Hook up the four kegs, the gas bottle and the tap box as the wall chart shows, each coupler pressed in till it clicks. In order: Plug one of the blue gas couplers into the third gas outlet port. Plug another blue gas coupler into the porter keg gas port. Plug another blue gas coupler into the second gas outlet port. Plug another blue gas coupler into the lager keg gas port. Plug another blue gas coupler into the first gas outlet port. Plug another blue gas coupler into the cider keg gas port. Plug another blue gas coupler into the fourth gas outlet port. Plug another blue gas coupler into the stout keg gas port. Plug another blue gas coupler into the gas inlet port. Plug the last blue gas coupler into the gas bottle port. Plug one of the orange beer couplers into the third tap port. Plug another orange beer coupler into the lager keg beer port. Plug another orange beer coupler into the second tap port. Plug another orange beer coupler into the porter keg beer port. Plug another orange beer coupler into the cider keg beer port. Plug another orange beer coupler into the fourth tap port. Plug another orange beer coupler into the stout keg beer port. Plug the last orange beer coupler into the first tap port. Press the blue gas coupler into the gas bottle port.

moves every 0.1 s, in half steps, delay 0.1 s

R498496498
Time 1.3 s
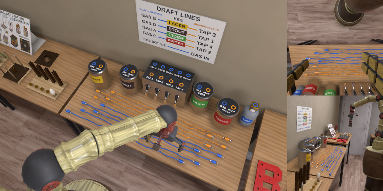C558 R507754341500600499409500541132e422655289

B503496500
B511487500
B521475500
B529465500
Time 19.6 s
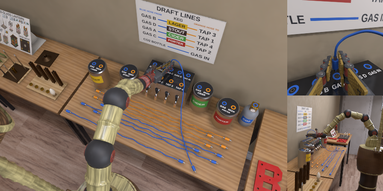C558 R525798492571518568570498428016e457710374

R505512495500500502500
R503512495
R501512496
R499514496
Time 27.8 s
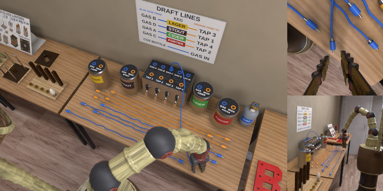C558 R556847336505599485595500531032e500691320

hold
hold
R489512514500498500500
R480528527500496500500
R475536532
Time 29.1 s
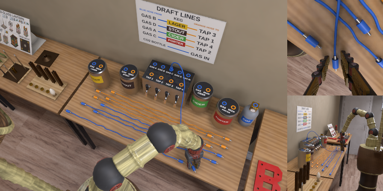C558 R551858345505599485594500533031e502699328

hold
hold
hold
hold
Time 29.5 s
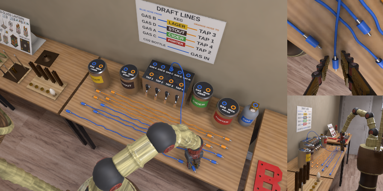C558 R551858345505599485594500534031e502699328

hold
hold
hold
hold
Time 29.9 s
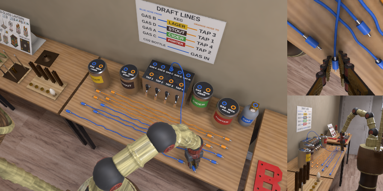C558 R551858345505599485594500534017e502699328

hold
R498468500
R502432502
R511394508504500501500
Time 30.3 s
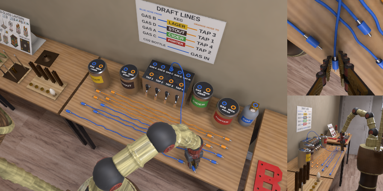C558 R551856345505599485594501534017e501698327

R515376515507502504500
R525366526515502507500
R534366533524504511500
R542370543536510513500
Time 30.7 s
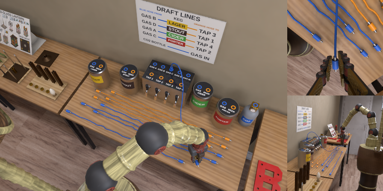C558 R554833348504600491594500534017e493684321

R546372552544514513500
R551378561550516514500
R555384568556518514500
R558396575563520513500
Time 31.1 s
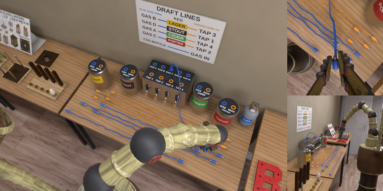C558 R564807359495598519597500525017e491676312

R558406577565522509500
R557420581566524505500
R557430583565526503500
R556440585565526501500
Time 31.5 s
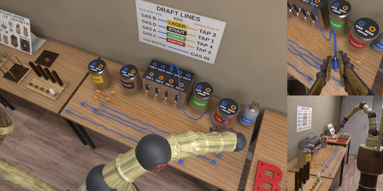C558 R576788376494580560600500510017e495677307

R556448587564528497500
R557462591564528495500
R558474598563530490500
R558500604557532489500
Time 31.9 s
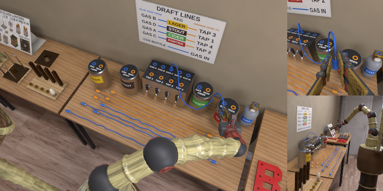C558 R588778395508546588600499491017e501685308

R556526605547532489500
R544558593530524492500
R529580569513516495500
R515578538504510499500
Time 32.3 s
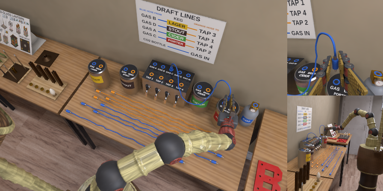C558 R601786418528515595596499471017e511707322

R503562515
R498532502
R496510499
hold
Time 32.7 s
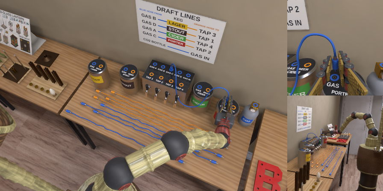C558 R602797422532513594595499468017e514713325

hold
hold
hold
hold
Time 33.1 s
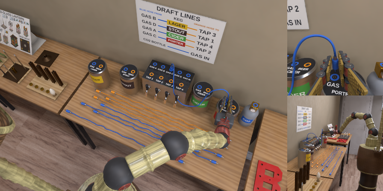C558 R602798422532514594595499468017e514713325

hold
hold
hold
R493504496
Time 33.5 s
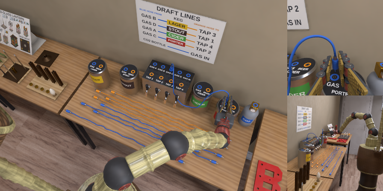C558 R602798422532514594595499468017e514713325

R491512496502500498500
R490516498
R494514499
R496512499
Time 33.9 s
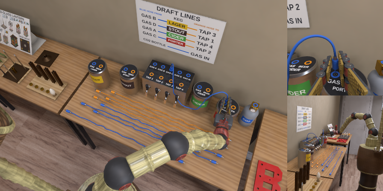C558 R601800422532513594595498468017e514715325

R496510497
R496512497
R496514497
R495522497498500502500
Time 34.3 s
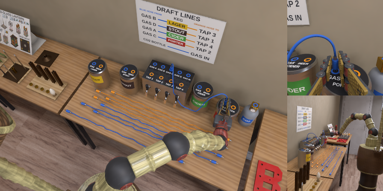C558 R601804422532512594595498468017e515718326

R493526496495500503500
R491530494
R491536494493500505500
hold
